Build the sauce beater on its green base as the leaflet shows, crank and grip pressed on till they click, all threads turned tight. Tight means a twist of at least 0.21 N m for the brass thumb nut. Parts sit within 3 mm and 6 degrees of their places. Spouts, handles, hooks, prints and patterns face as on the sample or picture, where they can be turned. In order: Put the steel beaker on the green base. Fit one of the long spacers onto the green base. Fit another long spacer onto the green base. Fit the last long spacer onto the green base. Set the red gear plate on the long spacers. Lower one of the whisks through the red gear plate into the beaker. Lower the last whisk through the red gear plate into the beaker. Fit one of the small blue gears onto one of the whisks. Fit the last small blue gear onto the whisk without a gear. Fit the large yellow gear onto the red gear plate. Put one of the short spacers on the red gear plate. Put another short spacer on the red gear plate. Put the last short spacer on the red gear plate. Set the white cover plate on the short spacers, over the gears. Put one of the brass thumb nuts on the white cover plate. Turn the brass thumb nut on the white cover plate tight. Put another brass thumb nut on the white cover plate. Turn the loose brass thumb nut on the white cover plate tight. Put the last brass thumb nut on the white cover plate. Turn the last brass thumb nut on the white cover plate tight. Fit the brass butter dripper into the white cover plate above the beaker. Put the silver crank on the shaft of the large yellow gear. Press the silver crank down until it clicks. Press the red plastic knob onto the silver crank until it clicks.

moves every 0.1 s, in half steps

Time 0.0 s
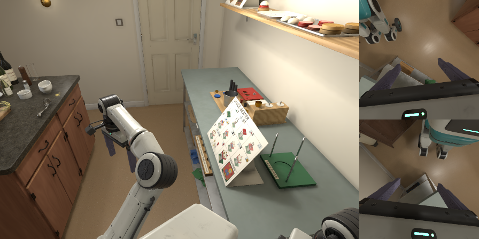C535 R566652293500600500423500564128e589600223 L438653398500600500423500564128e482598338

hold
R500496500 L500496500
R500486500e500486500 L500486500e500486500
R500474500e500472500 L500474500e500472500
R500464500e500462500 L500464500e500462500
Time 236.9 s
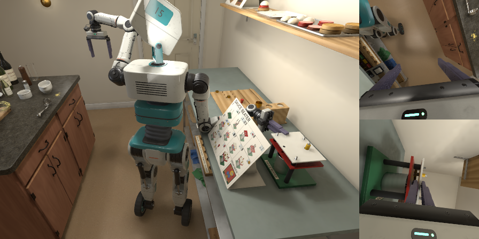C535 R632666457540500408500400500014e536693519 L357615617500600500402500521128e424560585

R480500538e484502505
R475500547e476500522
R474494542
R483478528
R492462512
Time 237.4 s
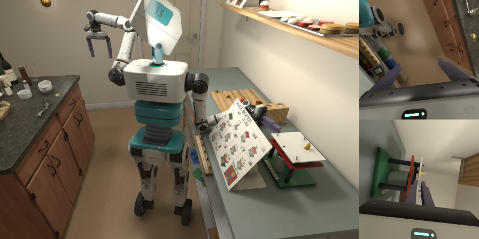C535 R626664467540501408500400500014e531694523 L357615617500600500402500521128e424560585

R497448503
R499448504502500501500
R498470514506498502500
R495496528511496506500
R489510549520492510500
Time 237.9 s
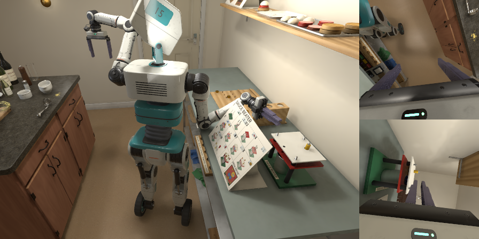C535 R625655470541506409503400495014e535692529 L357615617500600500402500521128e424560585

R486518565525490514500e491484556
R485520573528488517500e492478558
R484520577528488517500e492474565
R482520578528488517500e493470567
R480522582528490517500e492466565
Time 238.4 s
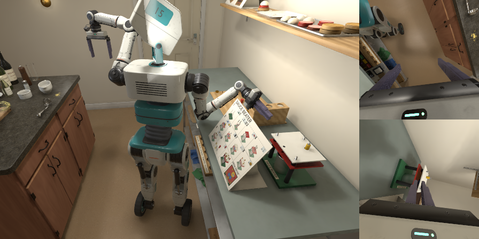C535 R621660491548536420520407470014e532685546 L357615617500600500402500521128e424560585

R480520584530490518500e491462562
R479522586530488518500
R478522590528488517500
R477520593528490517500
R476520597530490518500
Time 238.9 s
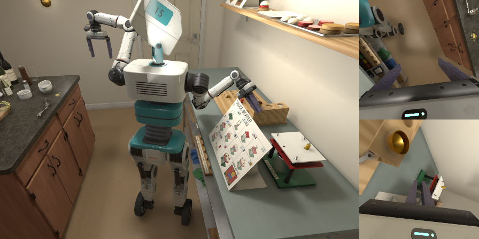C535 R615666515547564439539423450014e528674562 L357615617500600500402500521128e424560585

R474522601530488518500
R475522605528488517500
R473520607528488517500
R472520609528488517500e480462529
R472520609526490517500e480466525
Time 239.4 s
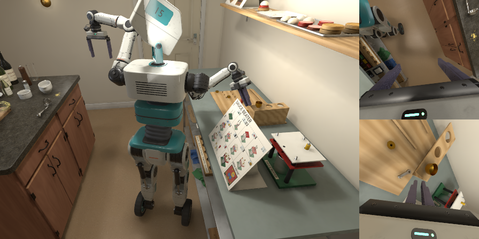C535 R607672545540584464556447437014e522662573 L357615617500600500402500521128e424560585

R473522607524490516500e479468521
R471522606525490514500e484480512
R471522606523490514500e496498501
R471522604521492513500e501506496
R474522603519492512500e501504498
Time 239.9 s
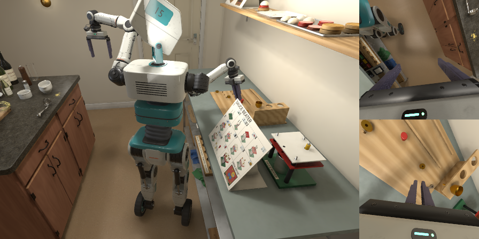C535 R599678574530594487568469433014e519658575 L357615617500600500402500521128e424560585

R473522605520492510500e498502499
R471522604518494510500e498500499
R472522602516494509500e500500500
R474522603514494509500e499496502
R474522603515494507500e500490506
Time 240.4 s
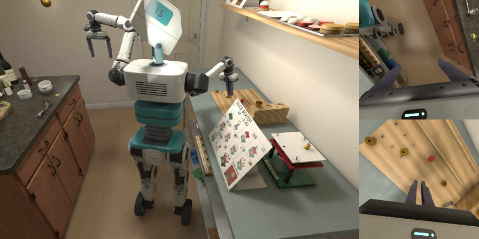C535 R591684603521598502574486434014e519658576 L357615617500600500402500521128e424560585

R474522603515494507500e499488508
R474520603513496506500e501482511
R476520603511498506500e502476513
R476522603510498503500e506474514
R476522602508496502500
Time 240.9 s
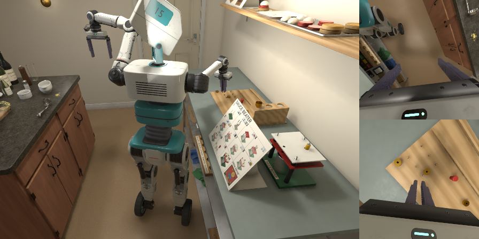C535 R583690632515598512577496436014e520652579 L357615617500600500402500521128e424560585

R477522600508498502500
R477524598
R480522590506498500500
R485516569
R493510542
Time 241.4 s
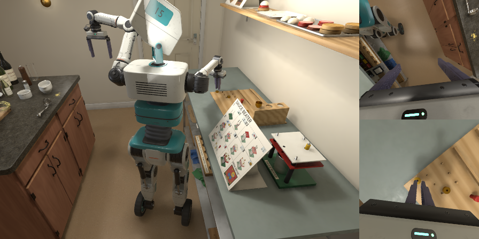C535 R577695656513598516578499438014e527642583 L357615617500600500402500521128e424560585

R500504521
hold
R502502501502500501500
R500502500
hold
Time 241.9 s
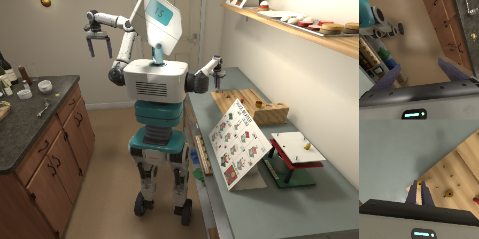C535 R576696659513598517578500438014e529640584 L357615617500600500402500521128e424560585

R500500500500500500530
hold
hold
hold
hold
hold
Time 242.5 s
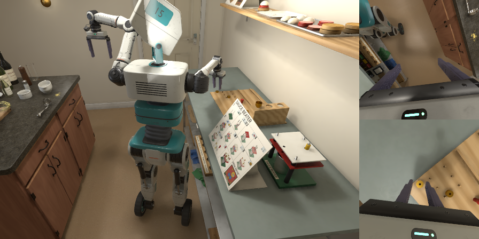C535 R576696659513598517578500438044e529640584 L357615617500600500402500521128e424560585

hold
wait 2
R501510498
R502526494
R502536494
R503536497
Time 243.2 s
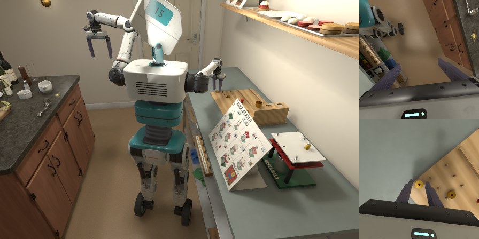C535 R577702658513598517578500438044e529643583 L357615617500600500402500521128e424560585

R501526498498500499500
R500512500
hold
hold
R500498500500500500460
R500498500500500500460
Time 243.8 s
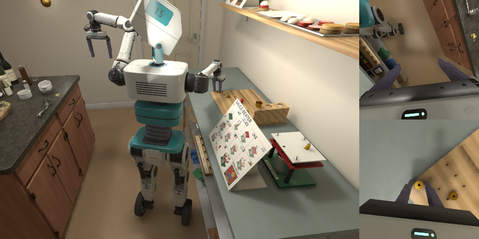C535 R577704658513598516578500438044e529643582 L357615617500600500402500521128e424560585

R500500500500500500460
hold
R500500500500500500471
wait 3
R500484500
R504468495
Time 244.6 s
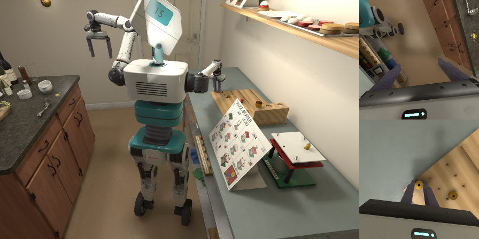C535 R577704657513598516578500438028e529643583 L357615617500600500402500521128e424560585

R518458476500504500500
R533458454500506500500
R550464436499508502500e499520491
R560468424499510502500
R565468420498510499500
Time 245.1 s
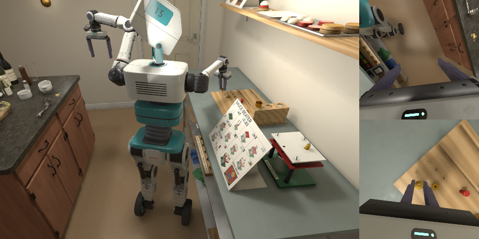C535 R588692644514598516574501433028e528646581 L357615617500600500402500521128e424560585

R563468419498510499500
R561470419498510499500
R561468419498510499500
R558466418498512499500e523492501
R554468414500512500500e515480507
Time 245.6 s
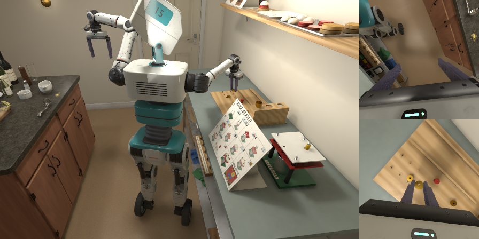C535 R605683621516598514567500426028e533648580 L357615617500600500402500521128e424560585

R549468413500512500500e507470511
R544468409498512499500e506458514
R540468406498510499500e505448516
R536470405498512499500e510442516
R535470404498512499500e515436513
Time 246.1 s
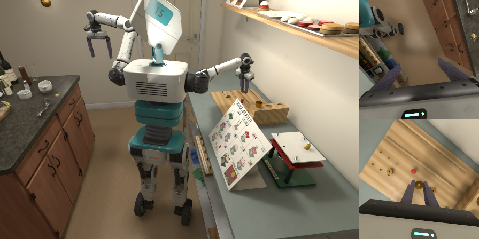C535 R617674596517598513559501419028e535636584 L357615617500600500402500521128e424560585

R535470404498512499500e523442507
R535468404498512499500e533444502
R535468404498512499500e541458496
R535470404498512499500e547458492
R533470403498512499500e552450487
